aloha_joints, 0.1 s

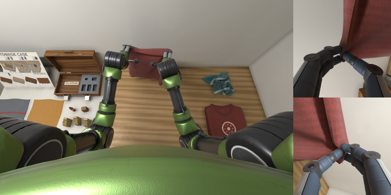R joints -21 0 118 -14 -90 28, 605 -117 402, 94 -15 -31, 30 -9 95, 0, tips 0 -7 145, 12 6 146, -12 7 147. L joints -12 5 114 -2 -87 1, 648 108 401, 93 -16 -32, -31 7 -95, 0, tips 0 9 145, 12 -7 147, -12 -6 147. Torso joints 841. Base. Head 0 68. Camera 91 0 1021, 37 0 -93, 0 -100 0
[-0.214, 0.082, 1.982, -0.035, -1.517, 0.024, 0.00, 0.000, 0.009, 0.145, 0.012, -0.007, 0.147, -0.012, -0.006, 0.147, -0.372, 0.008, 2.064, -0.246, -1.568, 0.487, 0.00, 0.000, -0.007, 0.145, 0.012, 0.006, 0.146, -0.012, 0.007, 0.147, 0.841, 0.000, 0.000, 0.000, -0.002, 1.185]

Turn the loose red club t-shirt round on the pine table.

[-0.272, 0.085, 1.977, -0.105, -1.516, 0.159, 0.00, 0.000, -0.020, 0.127, 0.012, 0.016, 0.134, -0.012, 0.018, 0.134, -0.295, 0.035, 2.032, -0.185, -1.534, 0.330, 0.00, 0.000, 0.022, 0.127, 0.012, -0.015, 0.134, -0.012, -0.017, 0.134, 0.841, 0.000, 0.000, 0.000, -0.002, 1.184]
